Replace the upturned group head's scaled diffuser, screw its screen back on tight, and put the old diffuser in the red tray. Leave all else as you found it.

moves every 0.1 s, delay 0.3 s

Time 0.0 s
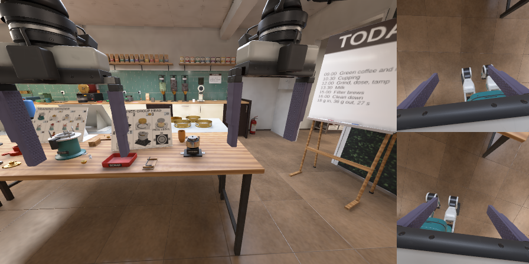C518 R533530316500600500598500521128e587486269 L446533305500600500598500521128e411485242 E487518

hold
R500498500 L500498500
R500493500e500493500 L500493500e500493500
R500487500e500486500 L500487500e500486500
R500481500e500481500 L500481500e500481500
R500477500e499479500 L500477500e501480500
R500475500e499479500 L500475500e501479501
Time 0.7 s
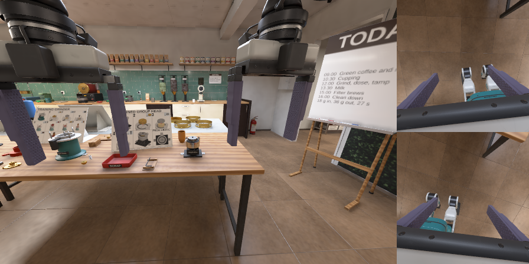C518 R533529316500600500598500521128e587487269 L446533305500600500598500521128e412486241 E487518

R500476500e499479500 L500476500e501479500
R500479500e500479500 L500479500e500479500
R500480500e500479500 L500480500e500479500
R500480500e500480500 L500481500e500480500
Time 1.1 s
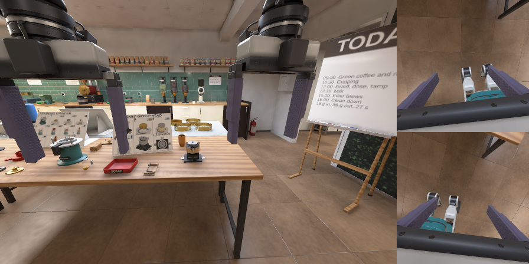C518 R533528316500600500598500521128e586485269 L446531305500600500598500521128e412485242 E487518

R500480500e500480500 L500481500e500480500
R500481500e500480500 L500480500e499480500
R500480500e500480500 L500479500e500480500
R500480500e500480500 L500480500e500480500
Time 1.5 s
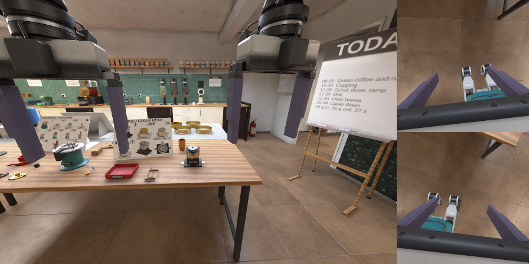C518 R533528316500600500598500521128e586486269 L446531305500600500598500521128e412486242 E487518

R500480500e500480500 L500481500e500480500
R500481500e500480500 L500481500e500480500
R500483500e501481500 L500483500e499480500
R500488500e503483500 L500488500e497482499
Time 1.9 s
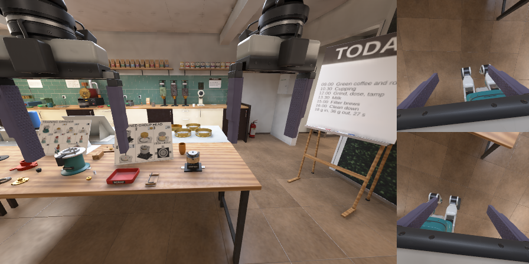C518 R533528316500600500598500521128e586486269 L446531305500600500598500521128e412486242 E487518

hold
hold
hold
hold
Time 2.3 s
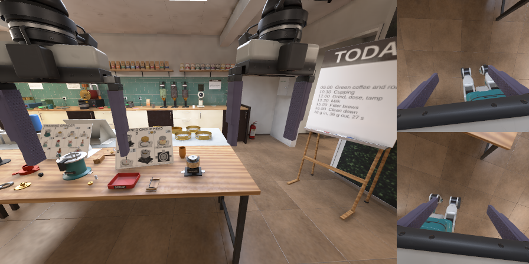C518 R533529316500600500598500521128e587486269 L446533305500600500598500521128e411485242 E487518

hold
L500499500
B507500492
B521500477
B537499461
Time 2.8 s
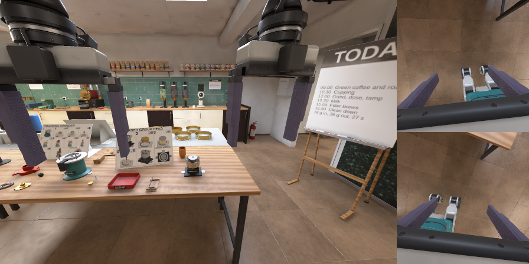C518 R533530316500600500598500521128e587486269 L446533305500600500598500521128e411485242 E487518

L501502505 B548498449
R501501503 B554497442
B554497442
B548497448
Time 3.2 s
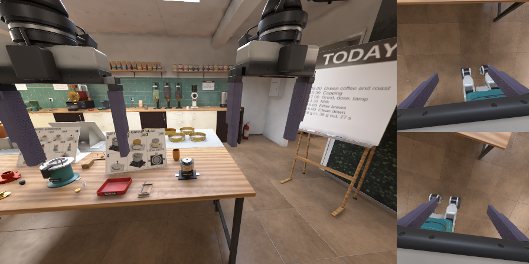C517 R533529316500600500598500521128e587486270 L446533305500600501598500521128e411485242 E487518

B538498459
L500499498 B524499473
B510500490
R499498497 L499498496 B505500500
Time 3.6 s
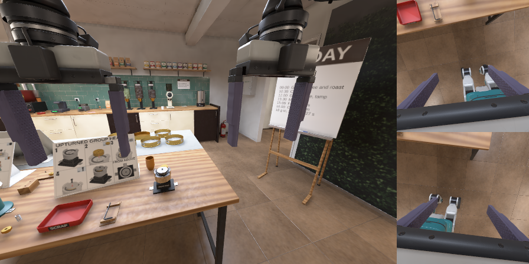C518 R533530316500600500598500521128e587486268 L447533305500600500598500521128e412485241 E487518

L499499497 B511500503
B522500504
B532500504
B540500505
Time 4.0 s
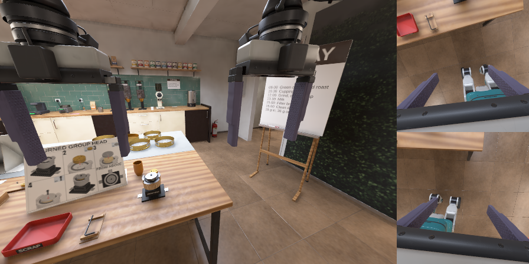C518 R533529316500600500598500521128e587486269 L446533305500600500598500521128e411485242 E487518

B547501506
B553501507
B559500508
B563500508
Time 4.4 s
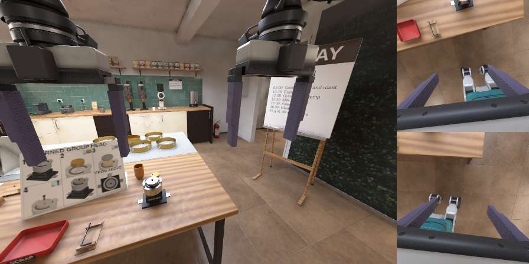C518 R533529316500600500598500521128e587486269 L446533305500600500598500521128e411485242 E487518

B565501509
B567501509
B568500509
B568500509
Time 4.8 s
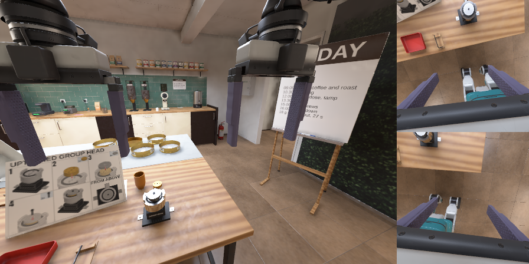C518 R533529316500600500598500521128e587486269 L446533305500600500598500521128e411485242 E487518

B566501509
B563501508
B558500508
B553500508
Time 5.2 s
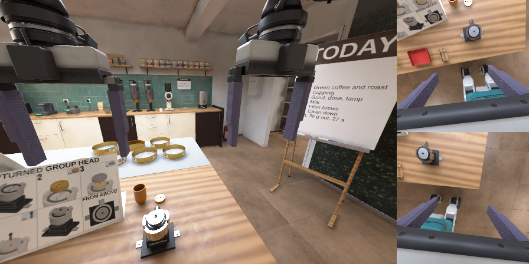C518 R533529316500600500598500521128e587486269 L446533305500600500598500521128e411485241 E487518

R501500499 B548500507
B541500505
B533500504
B525501503
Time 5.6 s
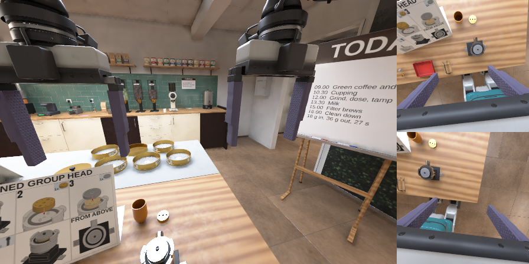C518 R533529316500600500598500521128e587486269 L446533305500600500598500521128e411485241 E487518

B516501502
B507500501
hold
hold
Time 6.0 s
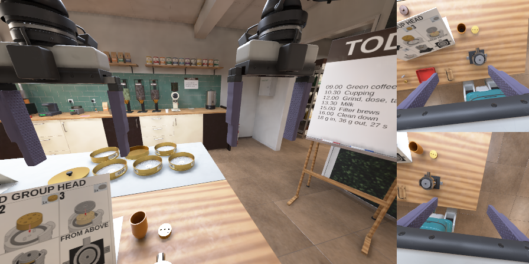C518 R533529316500600500598500521128e586486270 L446533305500600500598500521128e411485242 E487518

hold
hold
hold
hold
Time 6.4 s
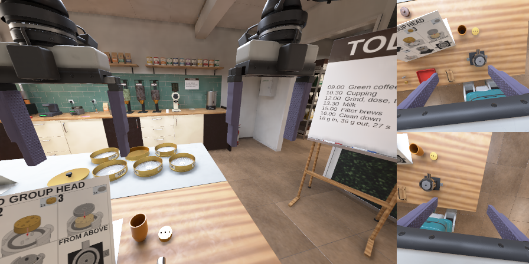C518 R533529316500600500598500521128e587486269 L446533305500600500598500521128e411485242 E487518

E501501
E510514
E530542
E552574
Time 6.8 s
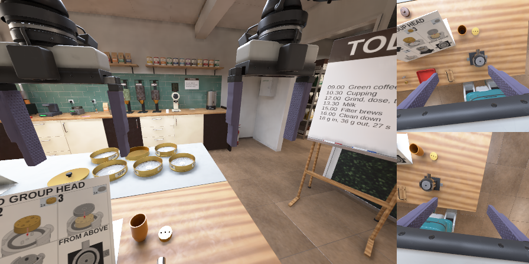C518 R533529316500600500598500521128e587486269 L446533305500600500598500521128e411485242 E487518

E568597
E571601
E560584
E537552
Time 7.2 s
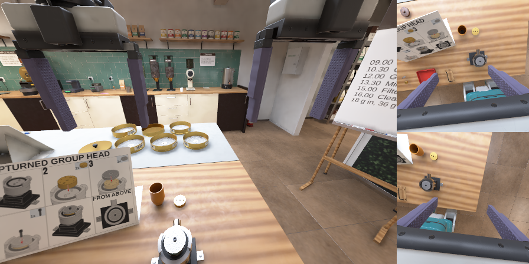C526 R542526312500600500599500511128e591482260 L455529310500600500599500511128e413482251 E493527

hold
hold
hold
hold
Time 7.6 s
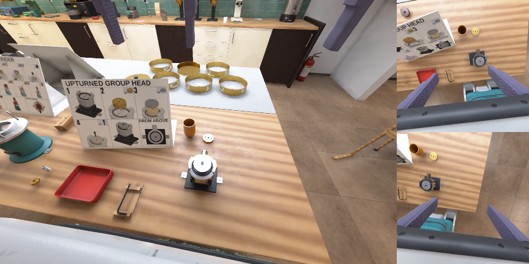C549 R563517300500600500599500484128e596474236 L479521321500600500599500484128e423473275 E509549

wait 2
R496507502500500502460e506505504 L496507497499500500460e491504503
R490516505501500504460e513512509 L490516493499500500460e480510507
R482529510501500507460e520519514 L481528489498499500460e468518509
R476540513502500510500e520521515 L474537485497499500460e461520505
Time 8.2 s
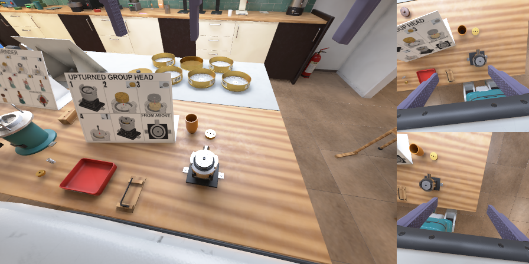C550 R564517299500600500598500483128e596473235 L480521322500600500599500483128e423473276 E510550

R472546515502500512460e517519512 L471544483497499500460e461519500
R470547515502500512460e514518512 L470546481497500501472e463519496
R469548516503500513460e512519513 L470546480496500501500e463527500
R470548516503500513463e511520514 L469546480496499501500e463532501
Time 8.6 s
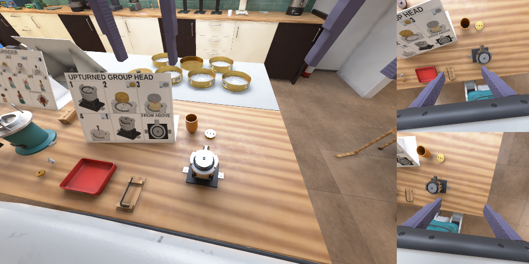C550 R557529303490600502598510483098e603480241 L472532317500600497599500484088e410479279 E510550

R470548516502500513500e510521516 L469546480496499501500e465530497
R470548516503501513500e508522518 L469546480496499500500e468528492
R472547516503501512500e506523518 L470546481496499500500
R474543514502500511500e504523518 L470546481496500501500e471539493
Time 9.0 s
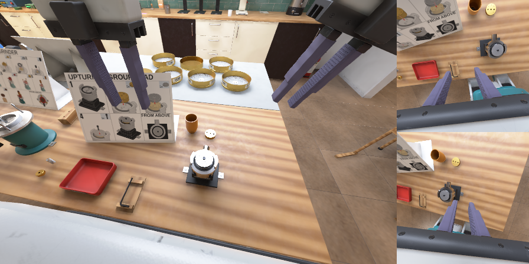C550 R544550310472596505595528483022e608488247 L459553308499600493599500484060e393491278 E510550

R480532511502500509500e502518514 L470546481496500501500e472542492
R488520507502500506500 L472547482497499501500e475544489
R495509503 L478550483498499501500e481541490
L485552486e488534492
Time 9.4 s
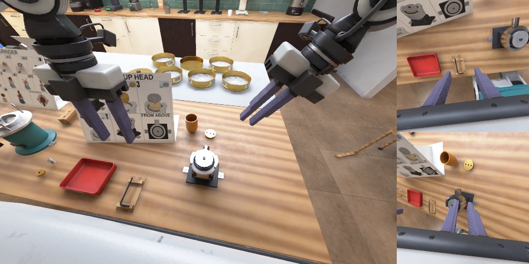C550 R532568315457590507589543484022e610498256 L447571301499599488599499485060e379506275 E510550

L492552489499500501500e491530496
L496549490
L498537493
L500523495
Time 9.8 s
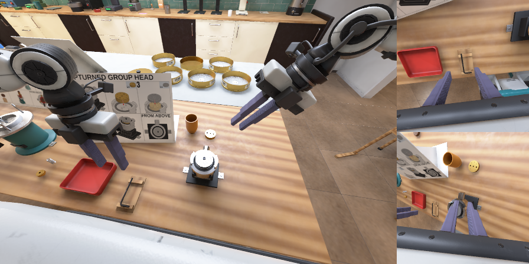C550 R528576318451587509585550485022e611501258 L436596293498599483599500486060e370524270 E510550

L500511498e498507499
hold
L500500500
hold
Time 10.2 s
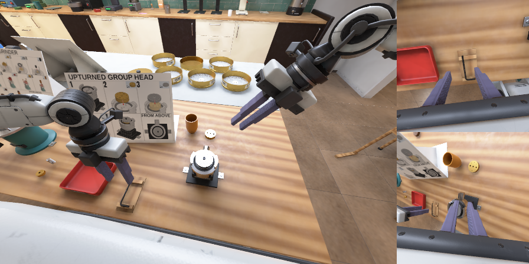C550 R528576318451587509585550485022e611501258 L434613289497598482599500486060e369530271 E510550

L501501500500500500476
L501510500501500499500
L502519499503500499500
L502524498
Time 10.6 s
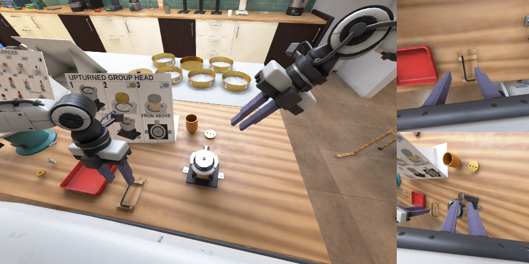C550 R528577318451587509585550485022e611502258 L434614289497598483599500486060e369532270 E510550

L501524497502501500500
L501521498e499509502
L501515498501500499500
L500508499
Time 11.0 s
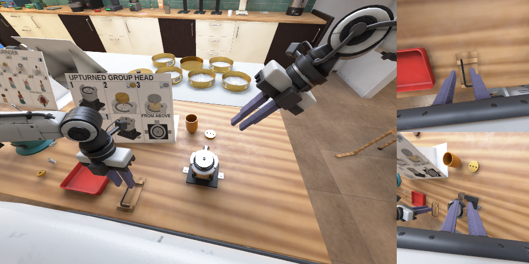C550 R528577318451587509585550485022e611502258 L435623288498599485599500486036e370534271 E510550

hold
hold
hold
L500500500500500500464
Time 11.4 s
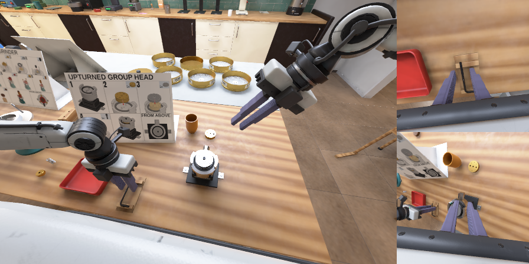C550 R528576318451587509585550485022e611501258 L435628288499599486599500486036e370536272 E510550

hold
hold
hold
hold
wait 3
